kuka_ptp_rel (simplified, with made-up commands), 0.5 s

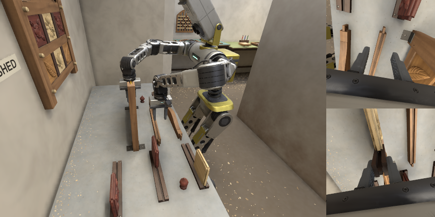R joints 96 -7 -101 54 102 -85 -30, 499 74 233, -1 0 -100, -100 0 1, 25. L joints 111 52 -125 123 91 -68 -22, 359 206 183, 0 0 -100, 100 0 0, 46. Torso joints 386. Base. Camera 509 929 695, -19 -83 -53, -98 21 3

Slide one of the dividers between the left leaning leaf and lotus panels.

R: PTP_REL {A1 -5.77, A2 -0.89, A3 -2.78, A4 -1.70, A5 -3.06, A6 4.81, A7 -0.45}
R: GRIP(0.0)
L: PTP_REL {A1 -0.12, A2 -0.05, A3 -0.05, A4 -0.07, A5 -0.10, A6 0.10, A7 0.01}
SET_torso({t1 0.8})
